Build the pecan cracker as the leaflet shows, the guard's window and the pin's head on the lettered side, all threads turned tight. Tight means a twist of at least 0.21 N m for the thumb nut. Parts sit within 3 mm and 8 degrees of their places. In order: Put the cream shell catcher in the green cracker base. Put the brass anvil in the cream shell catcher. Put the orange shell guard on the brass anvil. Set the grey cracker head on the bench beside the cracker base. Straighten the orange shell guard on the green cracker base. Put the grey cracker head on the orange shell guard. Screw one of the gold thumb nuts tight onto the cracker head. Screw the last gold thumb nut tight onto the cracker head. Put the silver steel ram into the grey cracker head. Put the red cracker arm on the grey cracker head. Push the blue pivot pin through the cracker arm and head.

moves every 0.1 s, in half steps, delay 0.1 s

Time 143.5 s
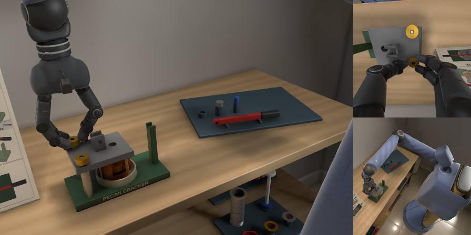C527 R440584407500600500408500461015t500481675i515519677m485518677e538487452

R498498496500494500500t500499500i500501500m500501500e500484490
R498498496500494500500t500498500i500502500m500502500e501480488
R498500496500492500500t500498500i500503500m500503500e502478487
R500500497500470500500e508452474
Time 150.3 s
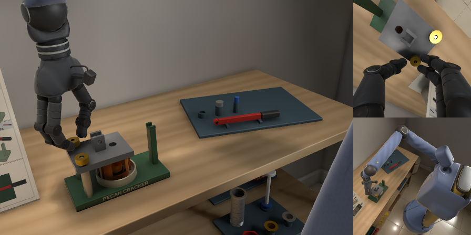C527 R438584409500600499454500411028t500475676i515528678m485523677e539472442

R487498498i500494499m500501500
R496498463i500493499
R510498458i500495499
R519498479i500499500m500501500e508494503
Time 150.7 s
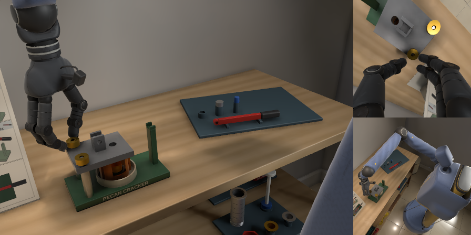C527 R435585406500600500454500411028t500472677i515523678m485523677e537472440

R524498490i500501501
R526498487t500504499i500502500
R523496482t500506499
R516498477t500507499i500501500
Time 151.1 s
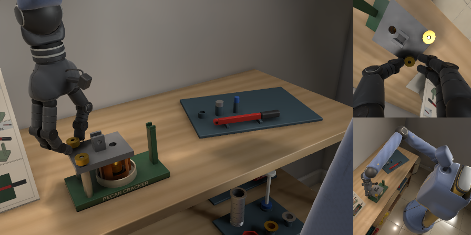C527 R440585404500600500454500411031t500470677i515524678m485524677e540471442

R520498492t500508498
R532498513t500509498
R523496523t500507498
R498498516t500499500
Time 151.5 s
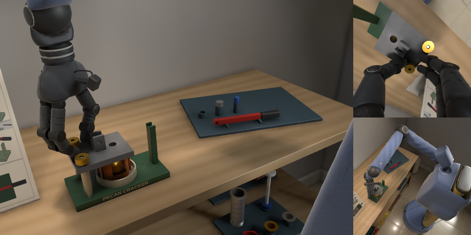C527 R445585404500600500454500411025t500477676i515524678m485525678e544470446

R482498515t500497501
R478498521
R473498520m500494500
R469498513t500499500m500493499
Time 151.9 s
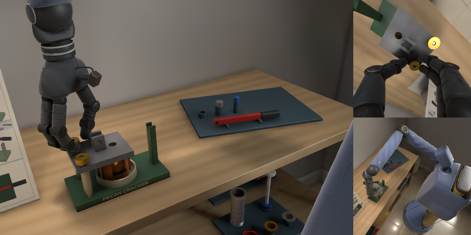C527 R441585408500600500454500411029t500475677i515525678m485528678e541471445

R469498510
R474498516i500495499m500500499
R485498497i500494498m500502500
R496498463i500493498e488498482
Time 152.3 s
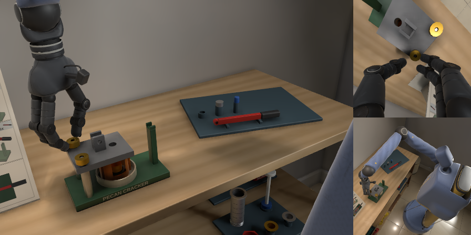C527 R435585410500600499454500411028t500475677i515527679m485523677e538473441

R510498458
R519496479i500499500
R526498491i500501500
R527498490t500505499i500502501
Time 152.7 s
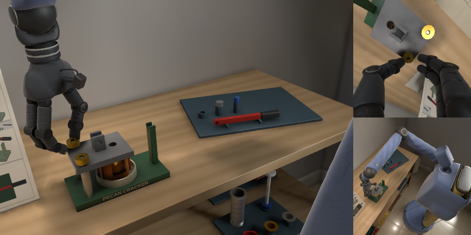C527 R438585405500600500454500411031t500470677i515523677m485524678e539471441

R521496483t500506499
R516498477
R512498486t500508498
R510498502t500509498
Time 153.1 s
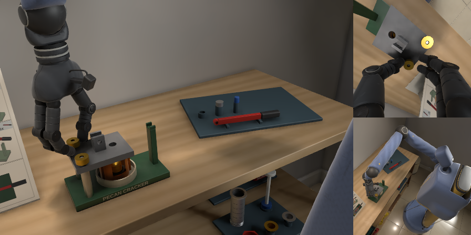C527 R442585402500600500454500411031t500471678i515524678m485524678e540471443

R508498510t500509498
Rt500506498
hold
hold
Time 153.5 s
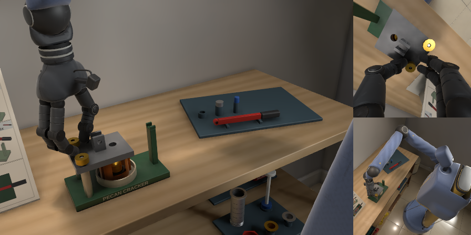C527 R442585404500600500454500411024t500477676i515524678m485524678e541471444

R515496503t500501499
R523496509
R510498510t500498501
R490498510t500496501
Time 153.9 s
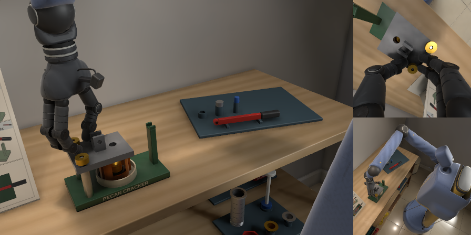C527 R445585405500600500454500411025t500478675i515524678m485528679e543471447

R481498516m500496499
R478498521m500494499
R473498518m500493499e484502484
R469498510m500493499
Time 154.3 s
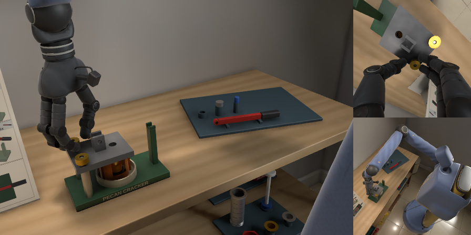C527 R441585408500600499454500411029t500475676i515526679m485527679e541471444

R469498513
R477500516i500495498m500501500
R489498488i500494498
R501496457i500493498
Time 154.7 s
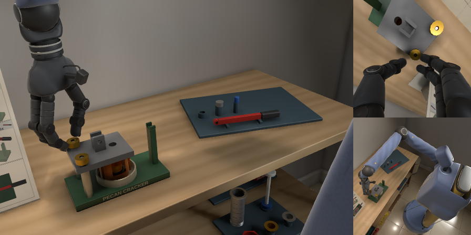C527 R435585411500600500454500411028t500474676i515527679m485522678e538472441

R515496462i500497499
R522498486i500500501
R526498491i500502501
R525498486t500505499
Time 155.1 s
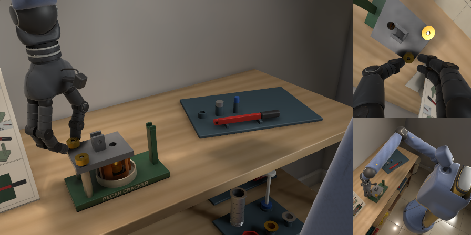C527 R437585405500600500454500411030t500470677i515523678m485524678e539472442

R519498479t500506499
R517498480t500507499
R527498497t500508499e516496516
R533498516t500509498e528494527
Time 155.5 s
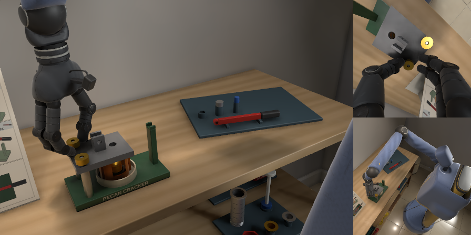C527 R442585402500600500454500411030t500471677i515524678m485524678e541471444

R515498520t500504499
R492498514t500499500
R480498518t500497501
R477498523
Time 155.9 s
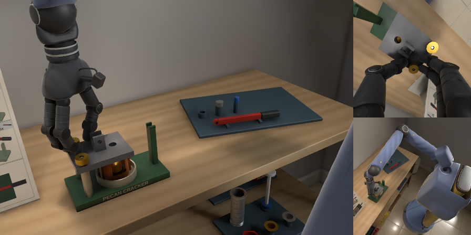C527 R443585406500600500454500411026t500477676i515524678m485528679e543471445

R473498518t500498500m500494499
R469498510m500493499
R469498513i500496499m500497499
R478498514m500500499
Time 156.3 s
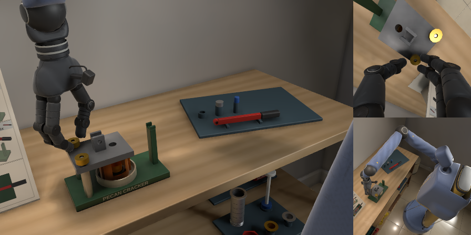C527 R437585409500600499454500411029t500475676i515529679m485523678e539472442

R489498488i500494498m500502500
R501498457i500493498
R514498463i500496499
R520496485i500500501
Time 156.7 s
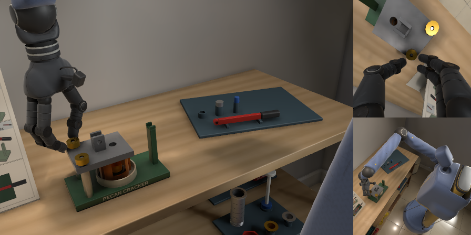C527 R435585406500600500454500411029t500472677i515523678m485524678e538472440

R526498491
R525498486t500505499i500502500
R519498479t500506499i500501500e507496505
R515498479t500507499
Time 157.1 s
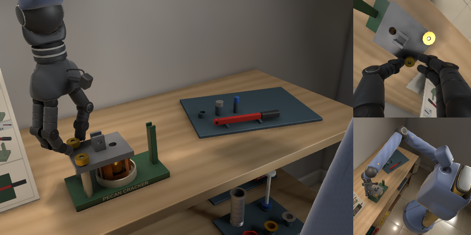C527 R440585404500600500454500411031t500470678i515524678m485524678e540471443

R512498494t500508498
R508498510500494500500t500509498
R495498518500462500500t500508498
R483496520500426500500
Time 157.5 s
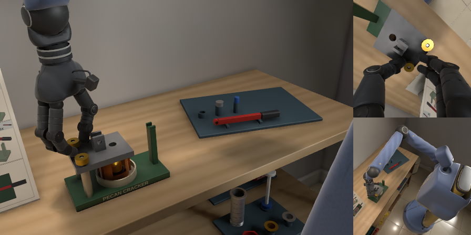C527 R442585404500600500459500409026t500475677i515524678m485524678e541470443

R484496513500408500500e499468470
R493498503498404499500t500503499e501462467
R500496497500410500500e502474477
R500496497499416502500t500500499e501496496
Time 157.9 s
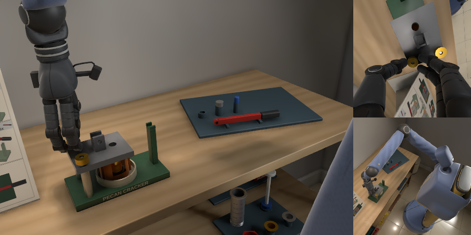C527 R440585406500600500525500403024t500477676i515524678m485524678e541463436

R501498498499438502500
R503498500500472500500t500500499
R501498498t500499500
hold
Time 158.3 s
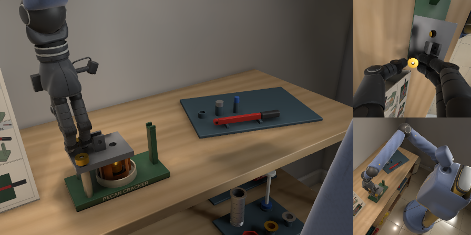C527 R439585406500600500558500419025t500477675i515524678m485524678e541462436

Rt500498501
R503498500500502500500t500503501i500495500m500495500
R500498500500506500500t500503501
R500498500500512500500t500504500i500494500
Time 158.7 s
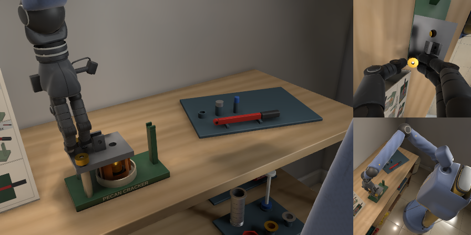C527 R439585407500600500556500417021t500478676i515521678m485521678e541462436

R501498498500518500500t500504500i500499500m500495500
R503498500502540501500t500507497i500494497m500495498
R503498500502574501500t500515494i500487495m500489496
R503498500500594500500t500518492i500486494m500487494
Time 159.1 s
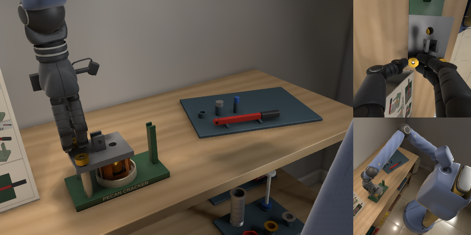C527 R439585407500600500535500406017t500480676i515520678m485519678e541466440

R503496500500598500500t500519491i500484494m500486494
R504496498500598500500t500522490i500482493m500484494e494538525
R504496498500600500500t500523490i500481493
R502496497502600501500t500523489i500480492m500484494
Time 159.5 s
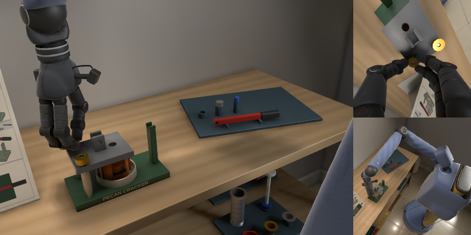C527 R440585407500600500453499412015t500481676i515519678m485517677e540475446

R503496495502598501500
R503496495500596500500e492532514
R501496496500564500500
R501496496501524498500
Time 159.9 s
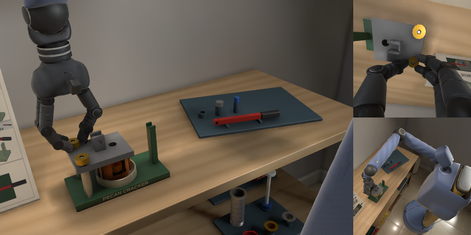C527 R440585407499600500410499456014t500481676i515519677m485517677e539482450

hold
Rt500523490i500481493m500485494
Rt500519491i500484494m500487495
R500496497500494500500t500508497i500493498m500495498
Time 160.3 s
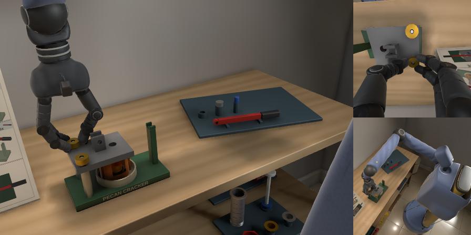C527 R440585407500600500408500461014t500481676i515519678m485517677e539482450

R498496496500490500500t500499500i500501500m500501500e501484491
R498496496500486500500t500498500i500502500m500502500e504466481
R501496496500478500500t500498500i500503500m500503500e506458477
R501496498500452500500t500499499i500503500m500503500e508460479
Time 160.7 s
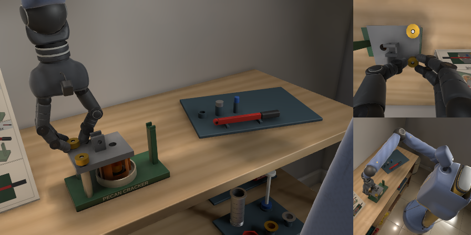C527 R440585406500600500412500453020t500477676i515520678m485518677e540475446

R500496500499422502500
R500498500499404502500e507464476
R500498500500398500500
R501496498500402500500
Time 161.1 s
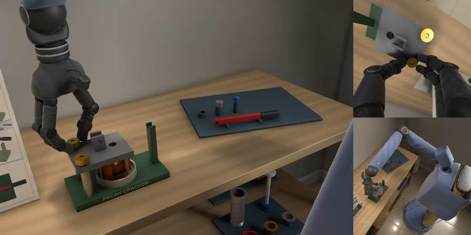C527 R440585406500600500454500411023t500476676i515523678m485521677e541467440

R501496498500410500500
R501498498500414500500e501488491
R501498498500418500500
R500498500500418500500m500501500e501496496
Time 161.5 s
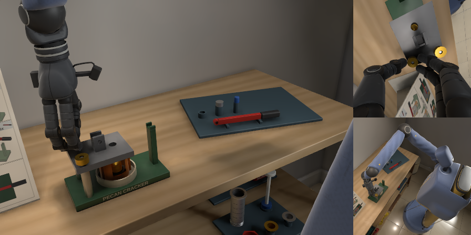C527 R440585406500600500521500402023t500476676i515523678m485521677e541462436

R501498498500430500500e499506504
R501498498499462502500t500500501i500501500m500502500
Rt500499501
R501496498500500500500m500502501
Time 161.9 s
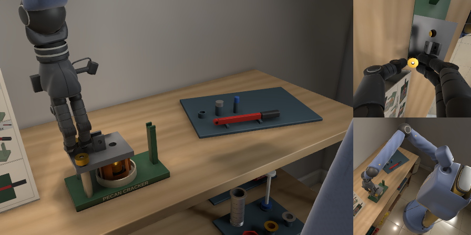C527 R439585407499600500558500419024t500476676i515523678m485522677e542462437

Rt500499500i500501500
Rt500499500
R501498498500502500500t500504500i500495500m500495500
R500498500500506500500i500495500
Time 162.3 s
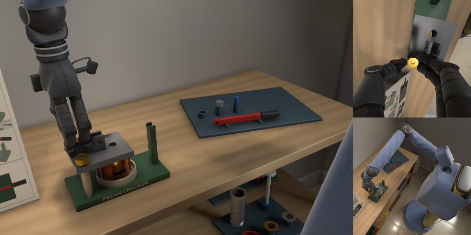C527 R439585406500600500558500419026t500475676i515524678m485524678e542462436

R500498500500512500500t500504500m500495500
R501498498500516500500i500499500m500499500
R503498500500532500500t500507498i500494498m500494498
R503498500500564500500t500516493i500486495m500487495
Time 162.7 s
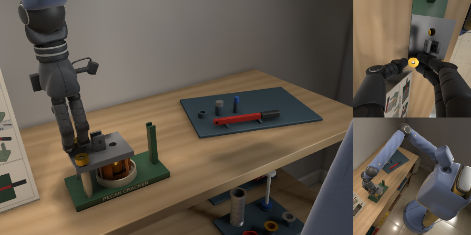C527 R439585407500600500549500413020t500478677i515521678m485520678e541464438

R503498500500588500500t500522490i500482493m500483493
R503498500500598500500t500523489i500481493m500483493
R504496498503600500500i500482493e493540524
R504496498503598500500
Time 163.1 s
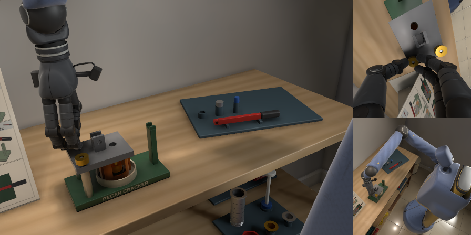C527 R439585407499600499484499401014t500481676i515519678m485517677e540473445

R505496496500582500500e494528515
R502496497500544500500
hold
R502496497500502500500t500518492i500485494m500488495
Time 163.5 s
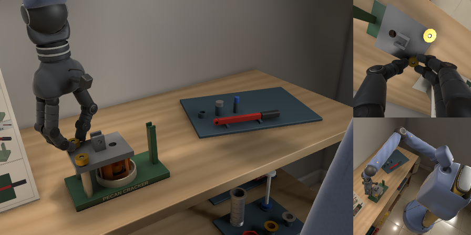C527 R440585407500600500441500420014t500481676i515519678m485516677e540476447

Rm500489496
Rt500520491i500484494m500487495
R502496497500510500500t500523490i500482493m500485494e499494494
R502496497500536500500e502476484
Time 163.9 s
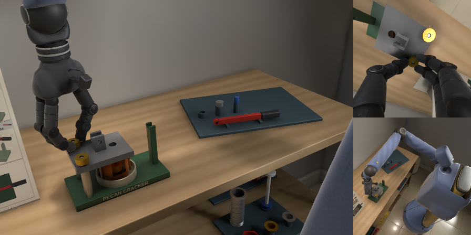C527 R440585407500600500438500422014t500481676i515519678m485516677e540476447

R502496497500548500500e505468479
R502496497502530501500t500522490
hold
hold
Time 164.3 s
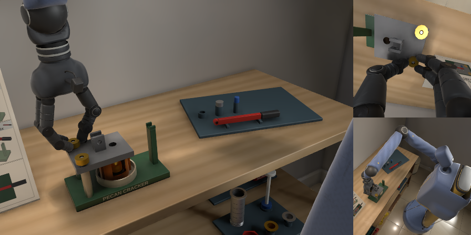C527 R440585407500600500422500438014t500481676i515519677m485516677e541471444

hold
R502496497500528500500
R502496497500554500500
R501496496500540500500
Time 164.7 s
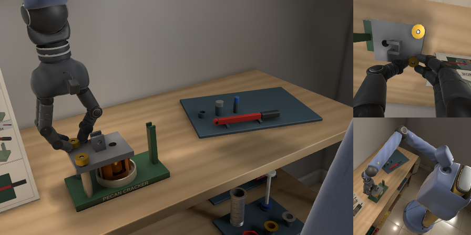C527 R440585407500600500409500458014t500481676i515519678m485516677e540474446

hold
hold
R500496497500494500500t500516493i500487495m500490496
R498496496500490500500t500506498i500495499m500496499e499494494
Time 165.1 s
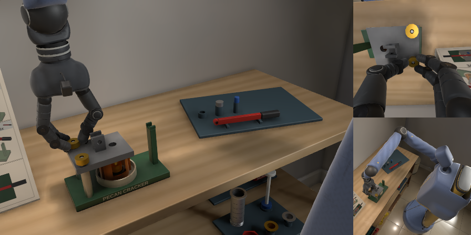C527 R440585407500600500409500459015t500481676i515519678m485516677e540475446

R498496496500484500500t500499500i500501500m500501500
R499496494500474500500t500498500i500502500m500502500
R500498497500446500500t500498500i500504500m500504500
R501498498500416500500t500499499e504472481
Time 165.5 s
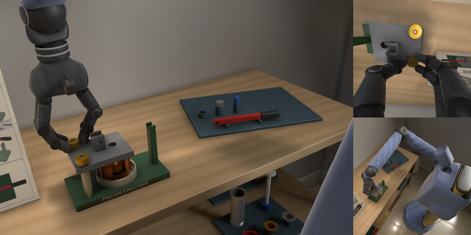C527 R440585406500600500421500438021t500476676i515521678m485519677e540472443

R500498500500402500500
R500496500500398500500e506462470
R500498500500404500500
R501498498498410499500e503482485
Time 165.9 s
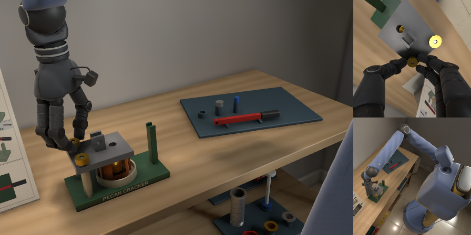C527 R440585406500600501484501401023t500476676i515523678m485521677e541463437

R501498498497414500500e501494498
R500498500499416502500e500506507
R500496500500418500500e499508504
R501496498500438500500m500502500e498508503
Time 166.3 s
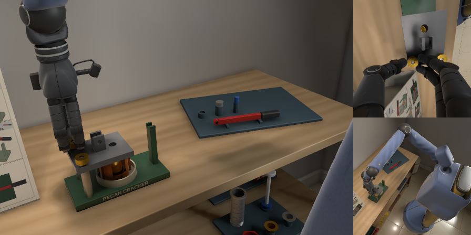C527 R439585407500600500552500415023t500476676i515523678m485521677e542463436

R502496497500470500500
Rt500499501m500502500
Ri500501500m500502501
hold
R500498500502502501500t500504500i500496500m500497500
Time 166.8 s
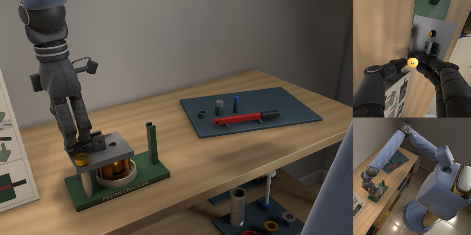C527 R439585406500600500558500419026t500475676i515524678m485523678e542463437

R500498500502508501500m500495500
R500498500500514500500t500505500
R500498500500518500500t500504500i500501500m500496500
R501498498500532500500t500504499i500496499m500497499
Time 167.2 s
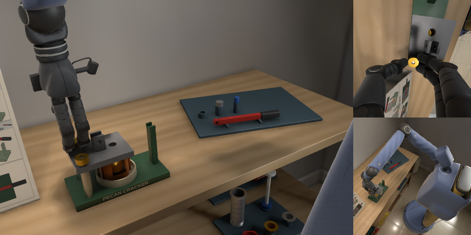C527 R439585407500600500550500414019t500479677i515521678m485520678e541464437

R503498500500554500500t500513495i500488496m500489496
R503498500500570500500t500516493i500485495m500487495
R504498498500576500500t500516493i500486495
R504496498500558500500t500518492i500485494m500488495
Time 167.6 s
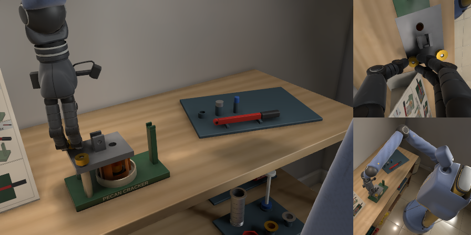C527 R439585407500600500499500400015t500481676i515519678m485517677e541470443

R504498498500528500500t500520491i500484494m500487495
Rt500520490i500483493
hold
hold
R502496497500528500500t500521490i500482493m500486494e496506502
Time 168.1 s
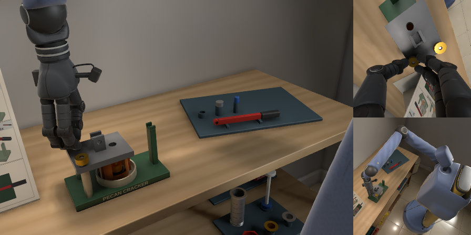C527 R439585407500600500492500400014t500481675i515519677m485517677e541472444

R504496498500552500500t500522490
R504496498500538500500m500485494
R502496497500514500500
hold
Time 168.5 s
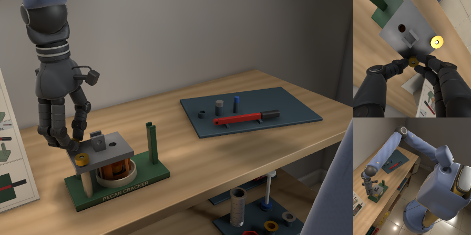C527 R440585407500600499467499406014t500481675i515519677m485517677e540474446

hold
R502496497500530500500e500488490
R502496497500554500500
R502496497502540501500e497504500
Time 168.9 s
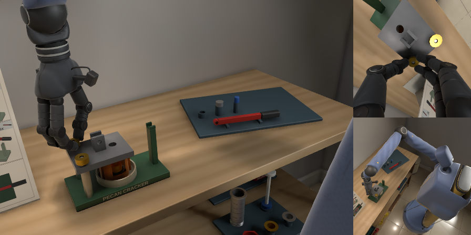C527 R440585407500600500449500414014t500481676i515519677m485517677e540473445

hold
hold
hold
R502496497500530500500e497510505
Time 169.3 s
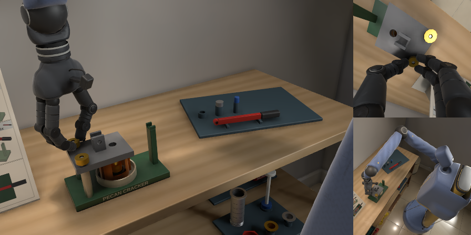C527 R440585407500600500444500417014t500481676i515519677m485517677e540472445

R502496497500556500500e500498497
R500496497500542500500
Ri500485494m500482493e500498497
R497498500
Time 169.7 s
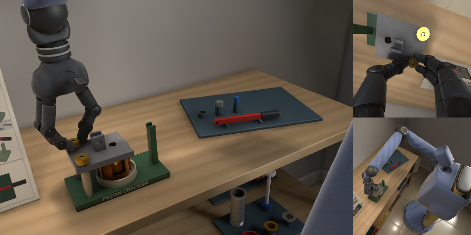C527 R440585406500600500425500434014t500481675i515516677m485519678e540472444

hold
Rt500517493i500490496m500486495
R497496500t500506498i500497499m500495499
R497494500t500499500i500501500m500501500
R497492500t500498500i500502500m500502500
R499490502t500497500i500503500m500503500
